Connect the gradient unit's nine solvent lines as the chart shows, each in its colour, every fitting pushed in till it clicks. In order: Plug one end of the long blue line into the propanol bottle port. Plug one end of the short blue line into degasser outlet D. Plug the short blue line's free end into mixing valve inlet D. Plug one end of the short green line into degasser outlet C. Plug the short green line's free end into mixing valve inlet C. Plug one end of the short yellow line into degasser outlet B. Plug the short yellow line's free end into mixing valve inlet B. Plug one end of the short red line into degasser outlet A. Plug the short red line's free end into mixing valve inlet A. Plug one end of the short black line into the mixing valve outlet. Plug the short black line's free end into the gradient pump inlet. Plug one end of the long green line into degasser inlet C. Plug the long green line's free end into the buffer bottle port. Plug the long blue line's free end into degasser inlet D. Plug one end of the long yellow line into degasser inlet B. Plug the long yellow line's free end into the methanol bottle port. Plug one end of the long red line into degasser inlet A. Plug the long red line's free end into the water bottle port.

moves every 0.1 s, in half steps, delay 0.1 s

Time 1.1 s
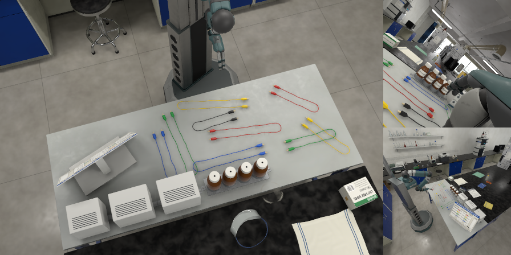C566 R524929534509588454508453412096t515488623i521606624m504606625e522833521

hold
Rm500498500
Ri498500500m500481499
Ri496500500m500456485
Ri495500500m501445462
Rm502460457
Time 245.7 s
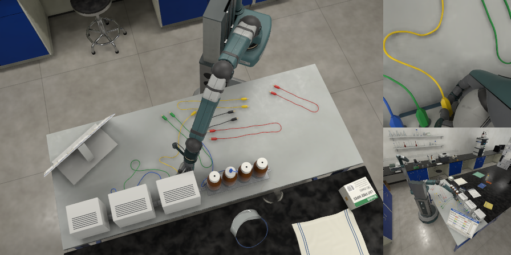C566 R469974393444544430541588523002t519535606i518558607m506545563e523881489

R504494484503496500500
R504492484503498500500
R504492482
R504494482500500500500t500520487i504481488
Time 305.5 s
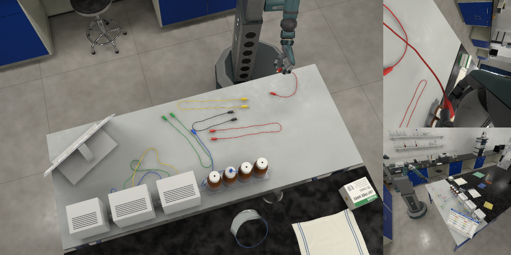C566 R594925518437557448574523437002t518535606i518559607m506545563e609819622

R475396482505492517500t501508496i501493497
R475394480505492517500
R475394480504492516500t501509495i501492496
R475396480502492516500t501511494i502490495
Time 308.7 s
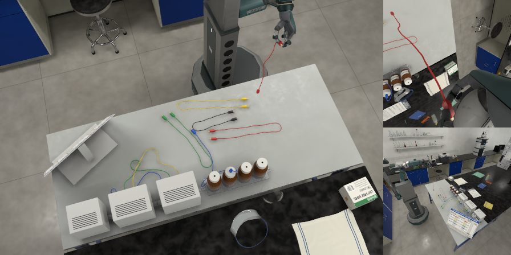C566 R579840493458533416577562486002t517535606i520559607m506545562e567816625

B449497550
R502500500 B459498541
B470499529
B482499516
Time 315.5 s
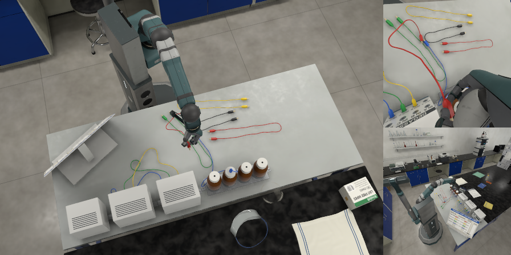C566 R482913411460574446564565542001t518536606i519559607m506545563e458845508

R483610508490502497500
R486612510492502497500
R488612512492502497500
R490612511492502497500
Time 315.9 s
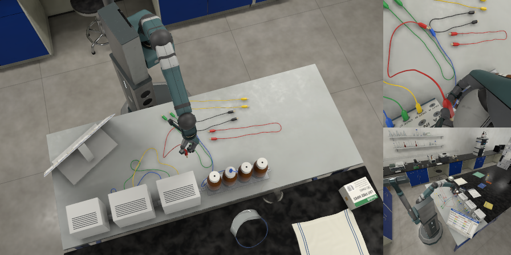C566 R479936412460572443566566537001t518536606i519559607m506545563e457846507

R491612507492500497500
R494612499490500497500
R497608491492500497500
R501592478492500497500
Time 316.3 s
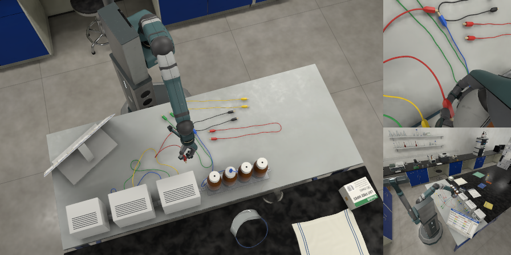C566 R476962412461569439567567532001t518536606i519559607m506545563e459856500

R508570463
R513540455496500499500
R515516456
R510502471
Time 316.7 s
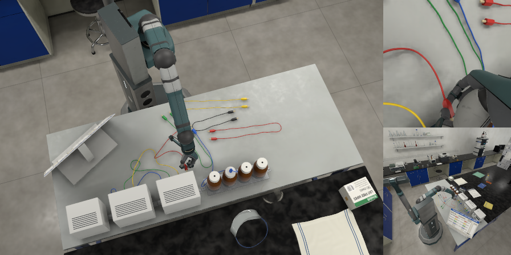C566 R478975404461567437568567530001t518536606i519559607m506545563e460868494

R503500490498500500500
Rt501518489i503482488
Rt501514492i503486491m500500499
Rt500509495i502489494m500501498
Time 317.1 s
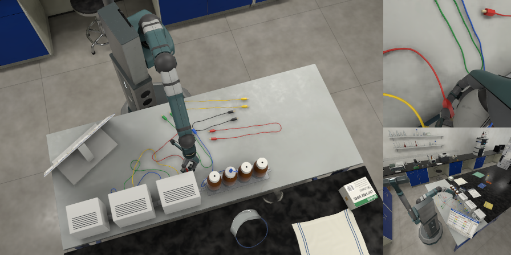C566 R479975402461567436568567529001t518536606i519559607m506545563e460869494

Rt500508496i502491495m500500499
hold
hold
R500500498
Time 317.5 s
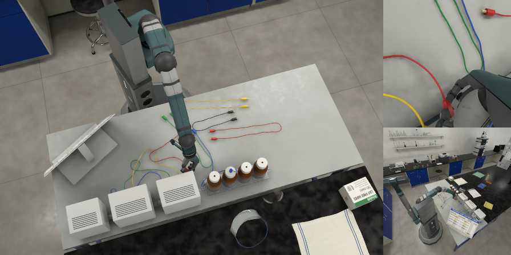C566 R479975402461567436568567529002t517535606i520558607m506545562e460869494

R501498492496502497500
R502498486494504497500
R502500488494504497500
R503500490
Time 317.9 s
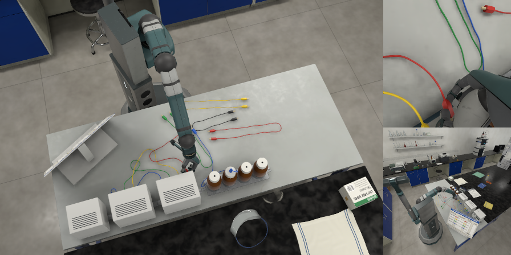C566 R479975400461566435569567527002t517535606i520558607m506545562e460870494

R503500490
R503500492
R501500494
Rt501511495i501489494m500500501
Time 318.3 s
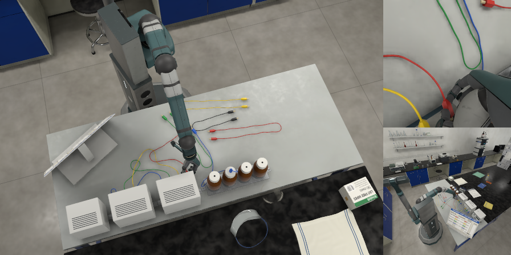C566 R479975399461565435570567525002t518535606i520558607m506545562e460871493

Rt501513493i501487492
Rt502515492i502486491
Rt502517490i501484489
Rt502519489i498484489
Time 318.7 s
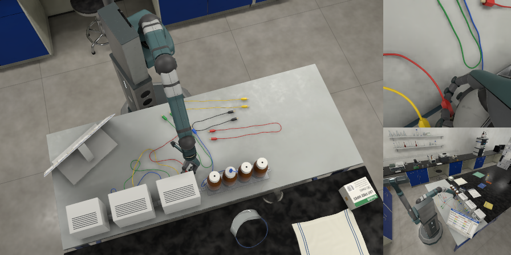C566 R479974398461565435570567525002t518535606i524557607m506545562e460871493

Rt503520488i502482487
hold
hold
R503496496500500500500
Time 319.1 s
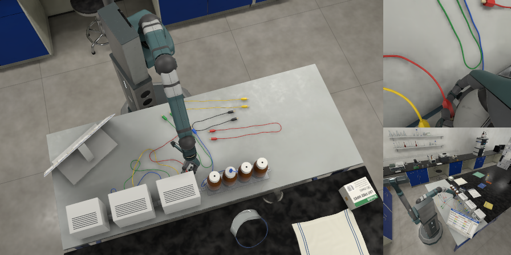C566 R479975398461565435570567525002t518535606i519558607m506545562e460872493

R501494492504498503500
R502494486506496503500
R503494482504496503500
R502494484504496503500
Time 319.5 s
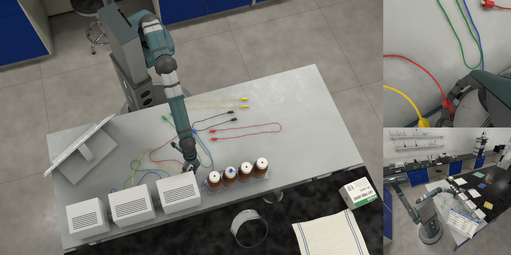C566 R480975397461567436568567529001t518536606i519558607m506545562e460874492

R500492484502496502500
R501492482
R503492482500498500500t501518490i503481487
R503492482500498500500
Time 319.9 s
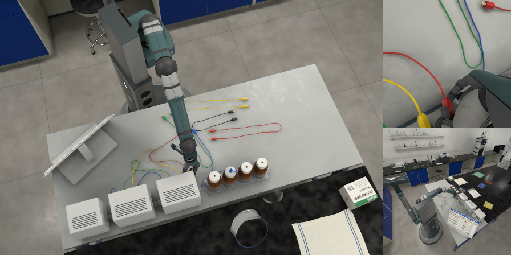C566 R479975396462567437566568532001t520537605i519559607m506545562e460876492

R503492480500498500500t501518489i503481488
R503494480
R502492484
R503492482
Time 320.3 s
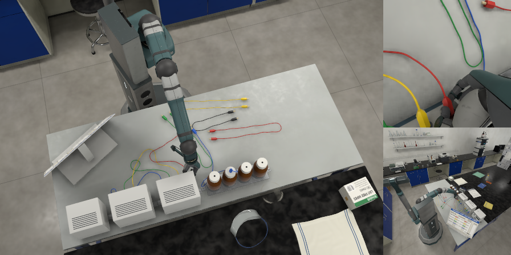C566 R480975395462568437565568533000t520537604i519560608m506545562e461878491

hold
hold
hold
R501496492
R502498498500500500500
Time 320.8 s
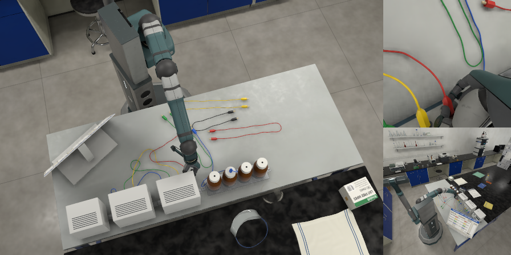C566 R480975395462568437565568534000t521538604i519560608m506545562e461879491

R500498502
hold
hold
R500500498t500513493i503485491
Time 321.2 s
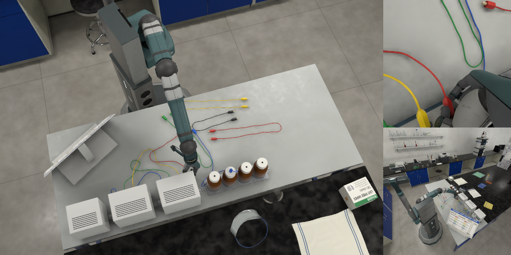C566 R480975395462568437565568534000t520537604i518560608m506545562e460878491

Rt500505498i501494498
Rt500499500i500501500
Rt500496502i499503500
Rt500495502i499504500
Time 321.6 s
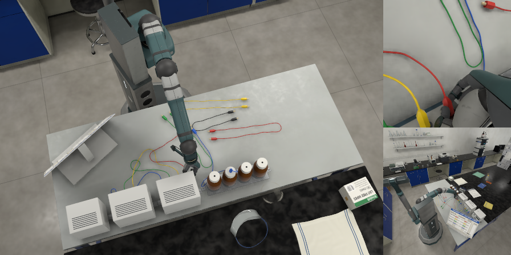C566 R480975395462568437565568534002t520537605i518561608m506545562e461878491

Rt499493502i500504499m500499505
Rt498495501m500498507
Rt498497500i500501500m500498507
Rm500500506
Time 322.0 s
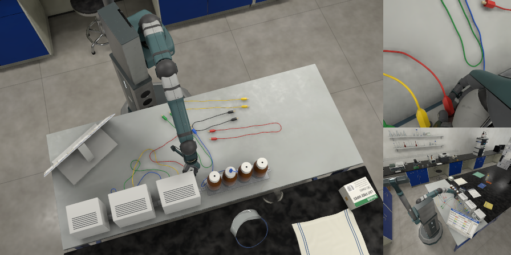C566 R480975395462568437565568534010t519530607i518566607m506543568e461878491

Rm500500505
Rt498499500
hold
Rt498499500
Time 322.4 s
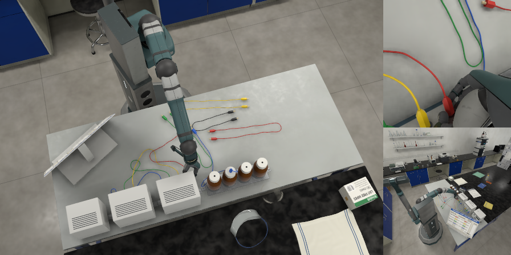C566 R480975395462568437565568533010t518529606i518566608m506543574e461878491

R502496502t498497500i500501500
R510480516500498500500t498496500
R520464531502498500500t498497500
R526458544509514495500
R527462551515536492500t501501500
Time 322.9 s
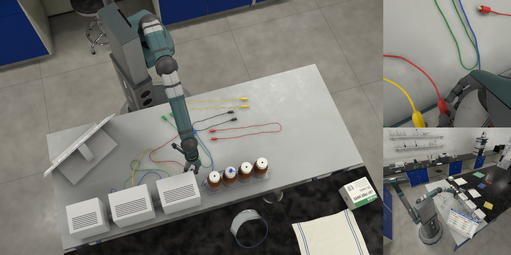C566 R483970399463568437566567534014t516526606i518567608m506543574e462870494

R528466557522552491500
R526470567524558491500
R526478573525562494500
R523482574523564495500
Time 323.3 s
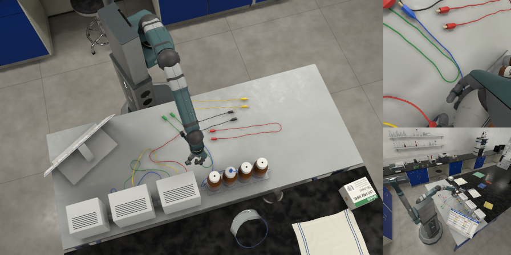C566 R487963413449578464579559516013t517527606i518567608m506543574e465864498

R521486574522564499500
R519488576522562501500
R519490576520562503500
R517494575519564507500
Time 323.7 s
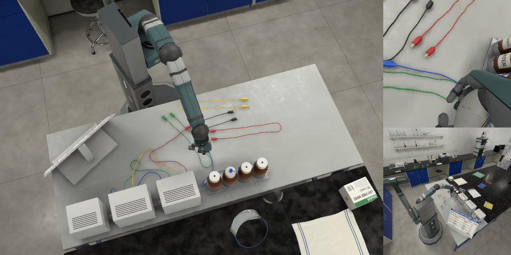C566 R491961428442582498581557492013t517527606i518567608m506543574e467861500

R517496577519564509500
R515496577517564511500
R513498577516564513500
R513498577514564516500
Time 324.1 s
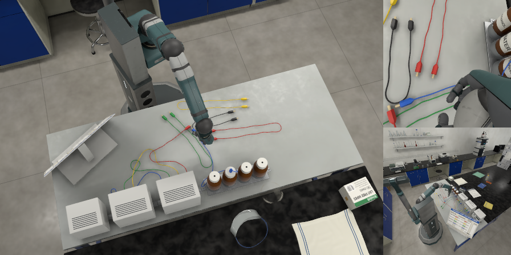C566 R495960446445577534568564464013t517527606i518567608m506543574e469856504

R511500576513562518500
R509500574511558520500
R508502568509552520500
R506502557506544517500
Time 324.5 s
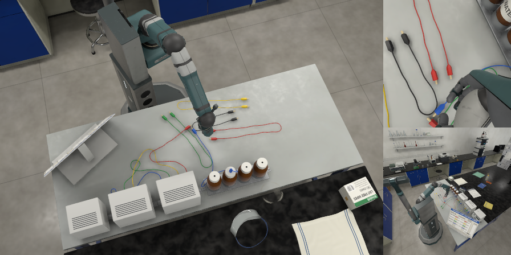C566 R498959463458566563539575447013t517527606i518567608m506543574e471852507

R503500535504526511500
R500500512
hold
hold
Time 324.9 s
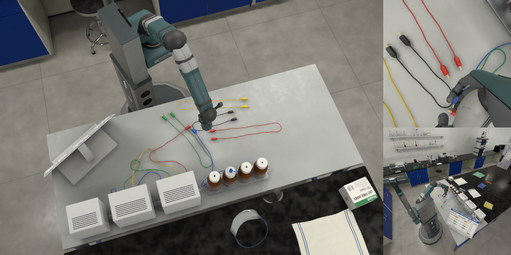C566 R499959471467561572521579443013t517527606i518567608m506543574e472850510

hold
hold
B501500497
B504500490
B508500479
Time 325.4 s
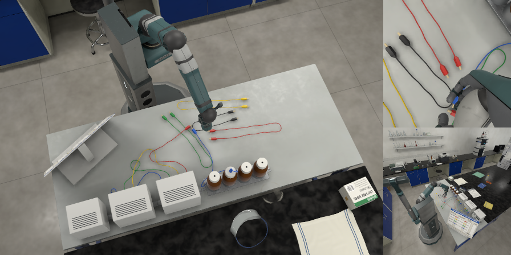C566 R499960471467561572521579443013t517527606i518567608m506543574e472851509

R500500500 B512500467
B516499456
B519499446
R498500500 B522499439
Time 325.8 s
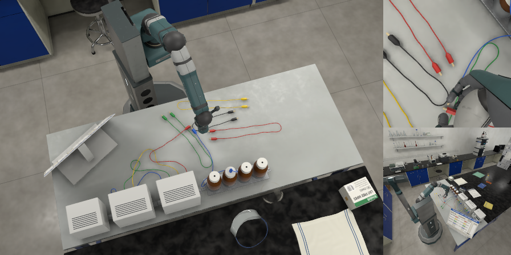C566 R493960466475561575515579441013t517527606i518567608m506543574e470851507

B525498432
B528498425
R500500500500502500500 B529498421
B530498420
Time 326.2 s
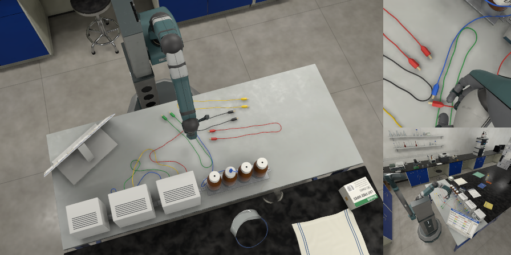C566 R483960460489561579505579439013t517527606i518567608m506543574e468851504

B530498418
B530498418
B529498420
B528498424
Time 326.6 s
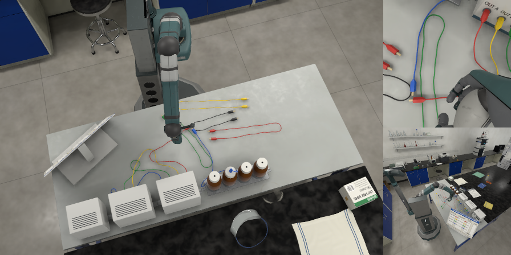C566 R469960455508561579490579440013t517527606i518567608m506543574e464851501

B526498430
B524498437
B520499446
R502500499 B517499456
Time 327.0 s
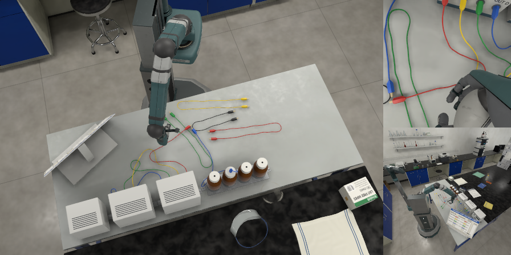C566 R455960453524561576477579443013t517527606i518567608m506543574e461851499

B513499466
B509499476
B504500487
R503500500500498500500
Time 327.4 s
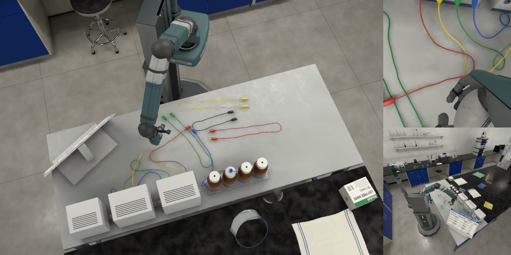C566 R449960453532561573472579446013t517527606i518567608m506543574e459851499

hold
hold
hold
R501500502501502502500
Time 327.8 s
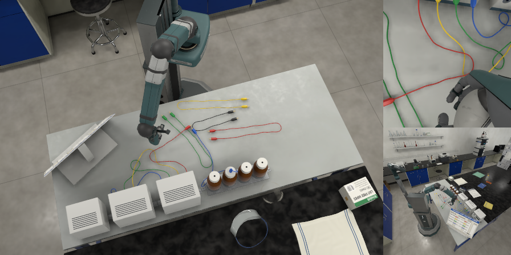C566 R449960453532561573472579446013t517527606i518567608m506543574e459851498

R511502507507518505500
R520502512514534507500
R530504517519546510500
R532504520523554515500
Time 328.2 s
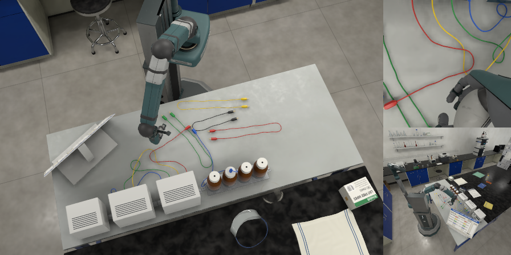C566 R451960454539558571464581454013t517527606i518567608m506543574e459851498

R535506520525556518500
R536506522525554521500
R538508523525552521500
R536508522525552524500
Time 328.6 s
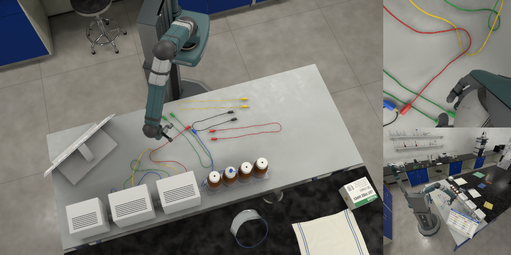C566 R460961458560553559440579491013t517527606i518567608m506543574e462851497

R539510522526550528500
R539510522527548529500
R541512521527546532500
R539514522527546535500
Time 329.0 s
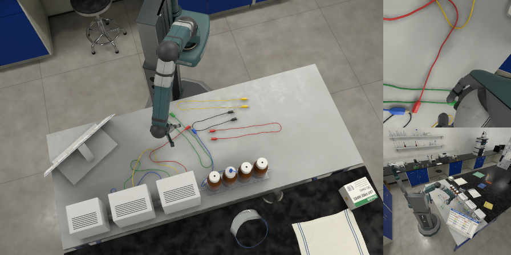C566 R468963462569556546428564529013t517527606i518567608m506543574e467852495

R539516519526544538500
R537520519525540539500
R534526516525538542500
R531528516525536542500
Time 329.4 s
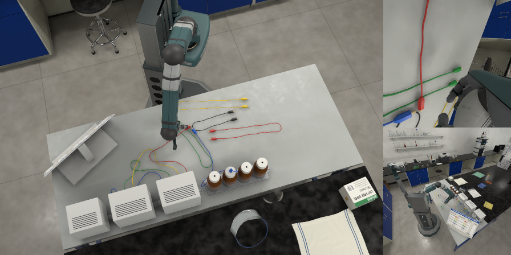C566 R475967466566566537428539557013t517527606i518567608m506543574e471854493

R525530511522534542500
R516532507518528537500
R508536504513522528500
R503536500508514519500
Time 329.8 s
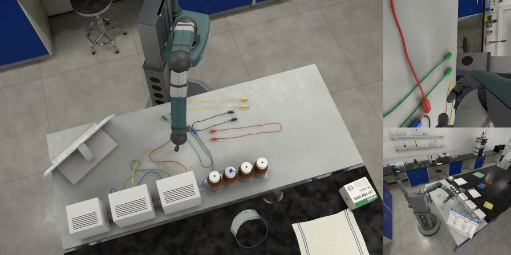C566 R480973468553578534437509578013t517527606i518567608m506543574e476861489

R500524500
R500510500500502503500
hold
R500498500500500500500
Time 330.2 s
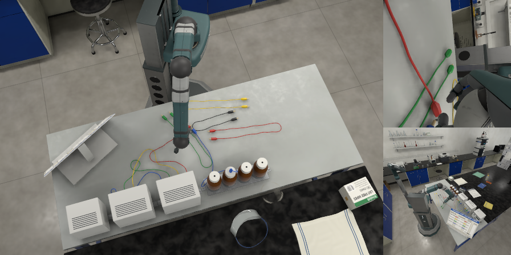C566 R480979468548581534442500582013t517527606i518567608m506543574e477866486

R500498500
R500500500
R501506502505496493500
R501514502508492488500
R500526500508494491500
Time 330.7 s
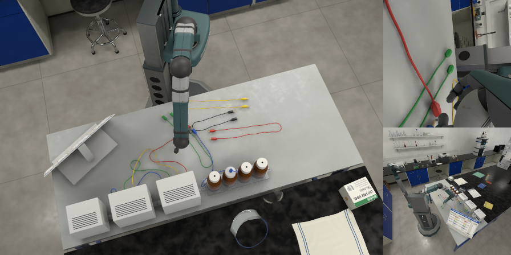C566 R481979468550579537441500581013t517527606i518567608m506543574e477869485

R500532500
R500528500
R500520500
hold
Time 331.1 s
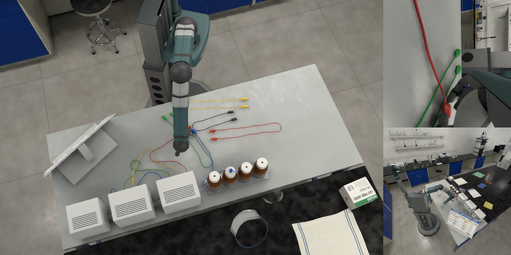C566 R481985468551576540439500579013t516527606i518567608m506543574e477874484

Rt502504501i501495500
Rt501499501
hold
Ri500495500
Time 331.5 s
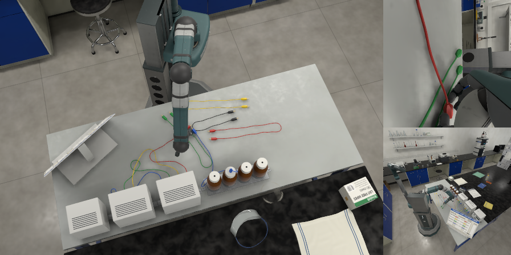C566 R481985468551577539439500580012t516527606i518565608m506543574e477874484

Ri500495500
Ri501495500
Ri501495500
Ri501495500
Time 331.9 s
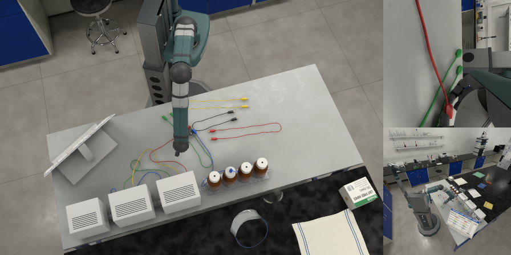C566 R481985468551577539439500580011t516527606i518562608m506543574e477874484

Ri500495500
Ri500495501
hold
Ri501495501
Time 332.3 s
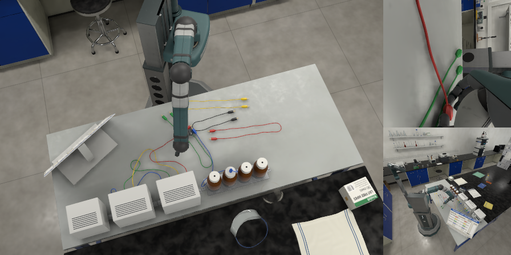C566 R481985468551577539439500580009t516527606i518557607m506543574e477874484

Ri501495500
hold
Ri499500500
Rt501502500i500498499
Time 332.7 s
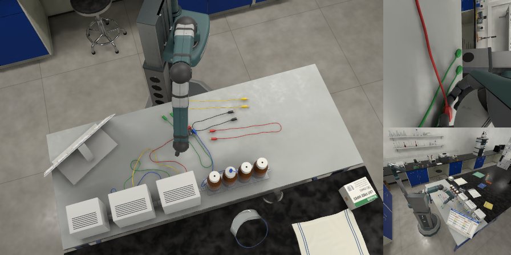C566 R481985468551577539439500580007t516527606i519554608m506543574e477874484

Rt502505499i501496498m500500497
Rt502506499i501495498
Rm500500497
Rt502504499i501493498m500500497
